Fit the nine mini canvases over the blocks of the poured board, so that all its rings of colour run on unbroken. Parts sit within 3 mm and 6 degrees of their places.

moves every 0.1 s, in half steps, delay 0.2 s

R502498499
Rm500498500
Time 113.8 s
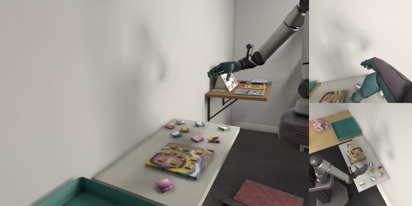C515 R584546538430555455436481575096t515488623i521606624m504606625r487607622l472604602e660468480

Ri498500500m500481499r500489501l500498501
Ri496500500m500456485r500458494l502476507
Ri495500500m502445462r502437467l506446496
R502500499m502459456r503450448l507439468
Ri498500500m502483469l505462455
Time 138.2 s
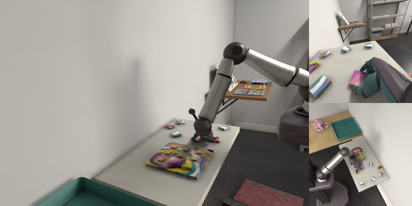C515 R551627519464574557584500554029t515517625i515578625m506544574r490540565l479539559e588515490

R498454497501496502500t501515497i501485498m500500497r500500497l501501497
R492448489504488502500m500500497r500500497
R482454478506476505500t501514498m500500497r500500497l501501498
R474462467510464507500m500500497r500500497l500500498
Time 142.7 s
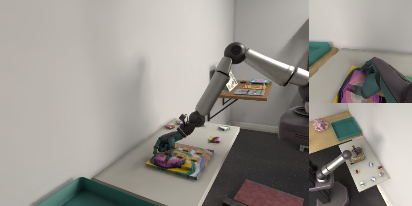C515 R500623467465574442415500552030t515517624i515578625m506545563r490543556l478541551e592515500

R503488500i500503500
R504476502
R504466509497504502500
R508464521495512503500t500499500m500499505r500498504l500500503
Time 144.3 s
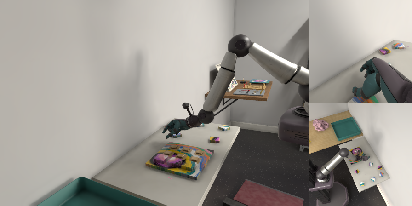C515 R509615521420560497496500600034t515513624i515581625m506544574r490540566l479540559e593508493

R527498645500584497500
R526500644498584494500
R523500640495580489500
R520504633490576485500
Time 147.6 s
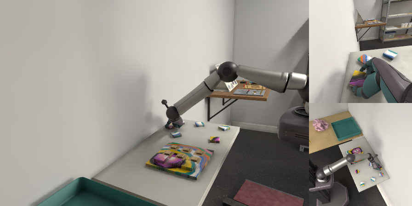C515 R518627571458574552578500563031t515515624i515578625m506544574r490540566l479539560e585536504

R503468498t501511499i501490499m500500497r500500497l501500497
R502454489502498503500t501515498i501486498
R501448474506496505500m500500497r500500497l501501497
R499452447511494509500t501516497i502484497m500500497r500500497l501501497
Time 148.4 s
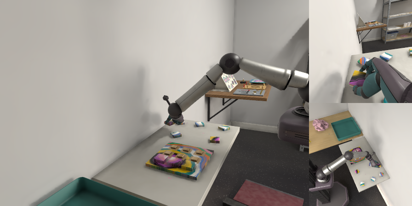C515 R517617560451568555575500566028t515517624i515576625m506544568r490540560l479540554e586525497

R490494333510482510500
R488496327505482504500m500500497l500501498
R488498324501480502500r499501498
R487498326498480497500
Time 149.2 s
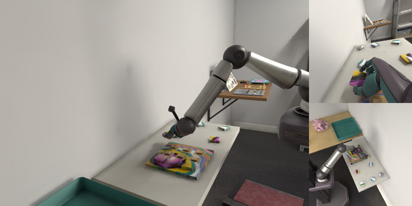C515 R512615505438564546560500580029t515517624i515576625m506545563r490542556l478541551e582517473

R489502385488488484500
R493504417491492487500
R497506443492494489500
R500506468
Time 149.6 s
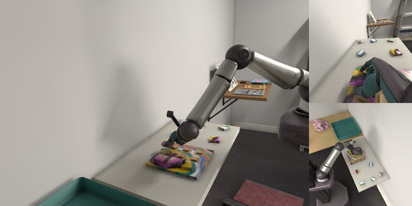C515 R510616485441572537554500584029t515517624i515576625m506545563r490543555l478542550e582517465

hold
R502502496
hold
hold
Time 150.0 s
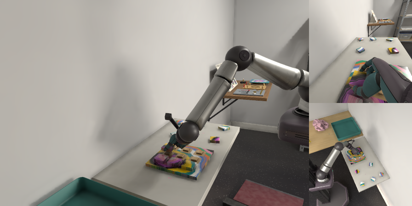C515 R509617481443574535552500585029t515517624i515576625m506545563r490543555l478542550e581518464

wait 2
R502506499
R502512499
R502518499
R502518499
R502516499
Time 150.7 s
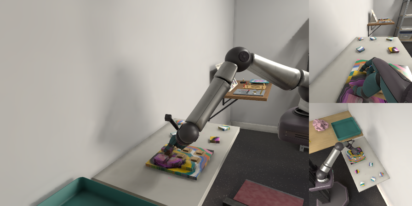C515 R509619480443574535552500585029t515517624i515576625m506545563r490543555l478542550e581520464

R502514499
R503512500
R503508500
R503504500
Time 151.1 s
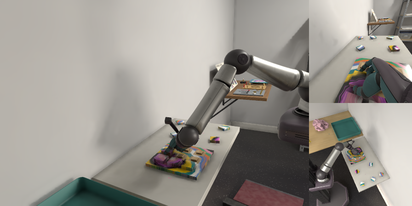C515 R509622480443574535552500585029t515517624i515576625m506545563r490543555l478542550e580522464

hold
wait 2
R503500500t501508499i501492499
Rt500499500i500499500
Rt500498500i500502500
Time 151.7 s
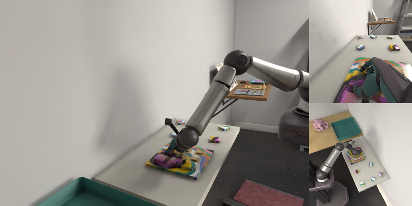C515 R509623480443574535552500585029t515517624i515576625m506545563r490543555l478542550e580522464

Rt500497500i500504500
R502488499
R503476500t500498500
R506466508501504502500
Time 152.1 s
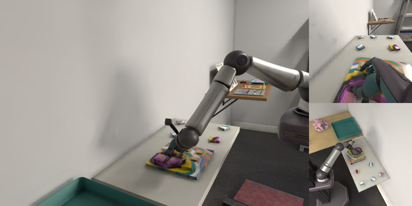C515 R509623480443574535552500585034t515514624i515580625m506545563r490543555l478542550e580522464

R511464522503508505500m500499504r500498504l500499503
R515470546507516510500m500498507
R523476570509524513500m500498507r500498507l501498506
R528482598510534515500t500501500m500500506l501499503
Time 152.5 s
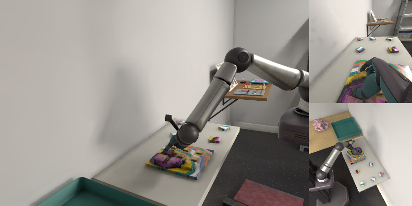C515 R510618483443573538555500583035t515512624i515580625m506543567r490541558l478541553e581519465

R534488621512542514500m500501505l500500502
R538494640510548510500r500500502l500500502
R542498652506552505500r500500502
R540500653501552502500r500500502
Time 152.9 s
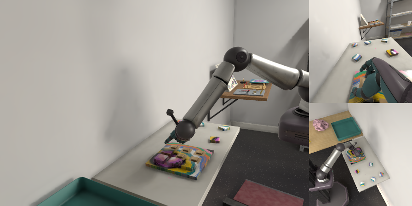C515 R515615502447566554571500570034t515513624i515580625m506543574r490541563l478540557e581520470

R538504647496550498500r500500502l500500502
R533508629492544496500
R529514610492536496500e498542553
R522518580493526497500
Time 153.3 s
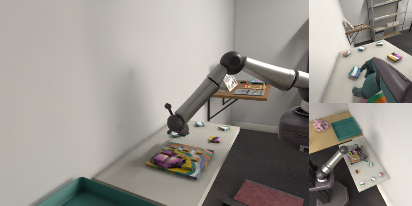C515 R521616526465566566588500547034t515513624i515580625m506544574r490541566l478539559e581525482

R517518554496518498500l501500500
R511516529
R505510514
R502506503
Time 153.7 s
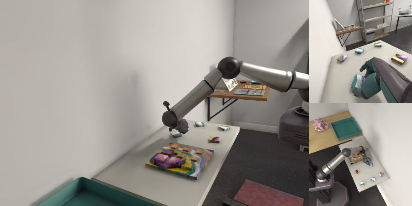C515 R524619537474569568593500536034t515513624i515580625m506544574r490541566l479539559e580531487

hold
hold
hold
hold
R502508499t500496500i500504500
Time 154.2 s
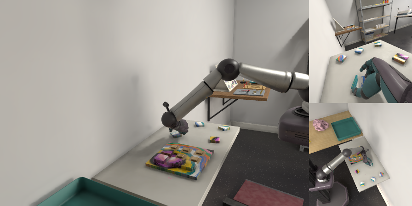C515 R524620538474569568593500535034t515513624i515580625m506544574r490541566l479539559e580532488

R502518499498498501500
R502526499t500497500
R500528500
R503524500
R503518500
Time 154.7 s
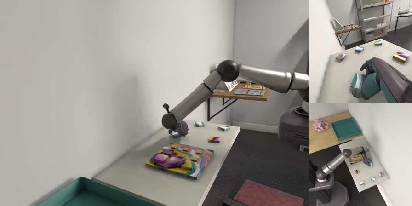C515 R524625538474569567593500536040t515510624i515584625m506544574r490541566l479539559e580534488

hold
R503504500
hold
hold
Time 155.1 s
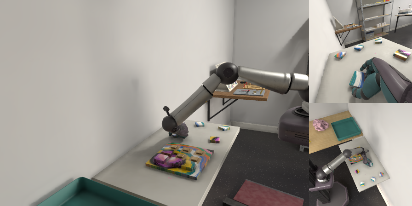C515 R524626538474569567593500536040t515510624i515584625m506544574r490541566l479539559e579536488

R502498499
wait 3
R503500500t500506500i500494500
Ri500490500
Ri500495500
Rt500504500i500495500
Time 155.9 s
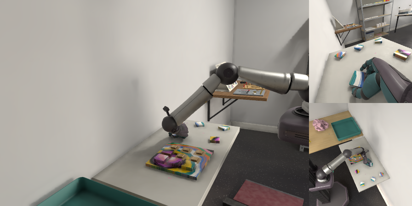C515 R524627537474569567593500536035t515512624i515581625m506544574r490541566l479539559e579536488

Rt500502500
R503496500t500507499i500491499m500500498r500500498l500500499
R503484500t501513499i501487498m500500497r500500497l500500497
R502468499500498500500t501514498i501486497m500500497
R502454496502494499500t501516498i502484497m500500497r500500497l501500497
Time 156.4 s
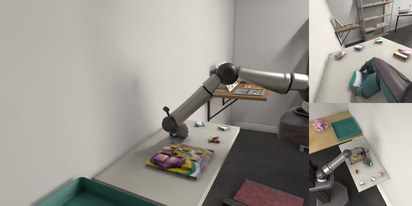C515 R524627538474569567593500536030t515515624i515576625m506544572r490541564l479539558e579536488

R504448492503488500500m500500497r500500497
R504452485507476503500m500500497l501501498
R504460478509464506500m500500497r500500497l500500498
R502472469510448507500
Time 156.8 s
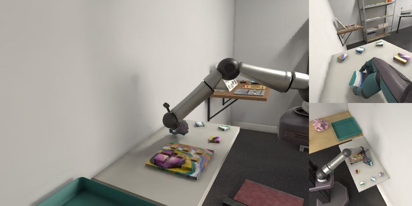C515 R524619537470568566591500542029t515515624i515575625m506544568r490540561l479540555e581528487

R502480462510436507500m500500497r500501497l500500498
R502490454507426507500
R502494452506420505500m500500497r499501498l500501498
R501498450502418503500
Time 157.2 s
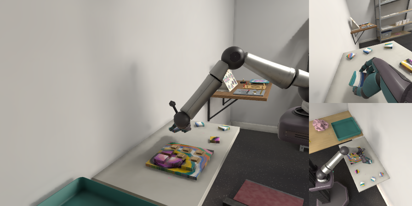C515 R522615531447563556573500569029t515515625i515575625m506544565r490541558l479540553e585516483

R500498451500416500500
R499498454499416498500m500501499r500501499l500501499
R499500454499414498500
R496500453500414500500
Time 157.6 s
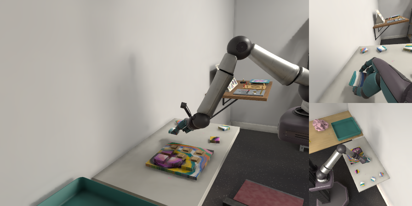C515 R521615522426562527534500594029t515515625i515575625m506544563r490542557l478541551e590507481

R495500452500414500500
R494498453500414500500
R491498453500414500500
R488498452499414498500
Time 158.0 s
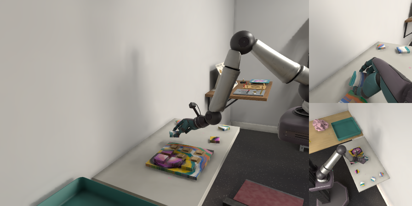C515 R520616512423563485481500598030t515515625i516575625m506545563r490542556l478542551e594503488

R488496452500414497500
R488496455502416496500e548514599
R487496458507420495500
R488498462508430494500
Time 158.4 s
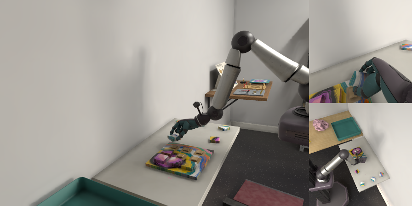C515 R518616503437564456443501582030t515515625i516575625m506545563r490542556l478542551e602504503

R489502471509442496500
R491502480508458497500
R494504487506470498500
R495502493
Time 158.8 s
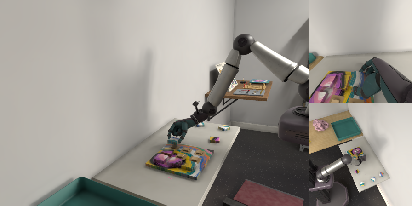C515 R517617497459568440417500556030t515515625i516575625m506545563r490542556l478542551e607507514

hold
R500500500
hold
hold
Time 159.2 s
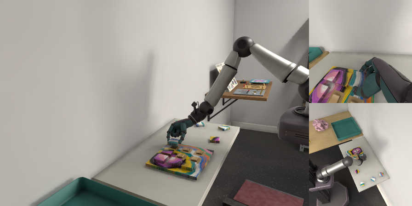C515 R517618496463569438414500552030t515515625i516575625m506545563r490542556l478542551e608509517

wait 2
R503506500
R503514500
R503520500
R503520500
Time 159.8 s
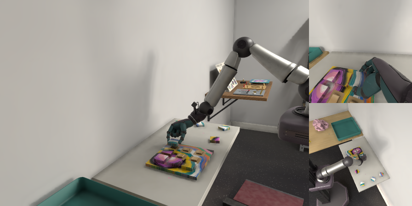C515 R517619496463569438414500552030t515515625i516575625m506545563r490542556l478542551e607510517

R502516499
R503514500
R503510500
R503510500
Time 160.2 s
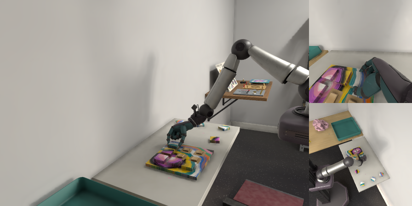C515 R517622496463569438414500552030t515515625i516575625m506545563r490542556l478542551e606513518

hold
hold
hold
R503500500t501512498i501489498r500501500
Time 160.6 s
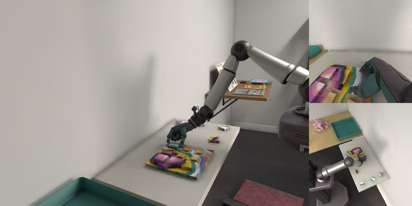C515 R517623496463569438414500552030t516515624i515575625m506545563r490543556l478542551e606514518

R503502500t500504500i500496500
Rt500499500i500501500r500499500
R503498500t500497500i500503500r500499500
R502488499t499495500i500505500
R504476499500502500500t499493500i500508500m500499505r500499504l500499503
R511466505498506501500t500496500i500506500m500499506
R523464511497514502500t500499500m500500506r500499507l501498506
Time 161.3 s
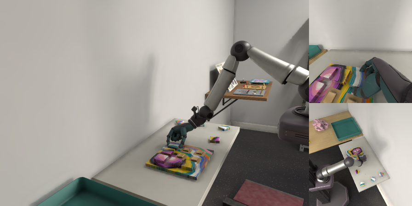C515 R517622496463569438415500552038t515510625i515581626m506544564r490541557l478541551e606513518

R538466522495526503500t500501500m500500506l500499503
R559474532493538505500m500500505r500500504
R581480545493554505500m500500504r500500502l500500502e506450457
R600488559495568506500m500500502r500500502
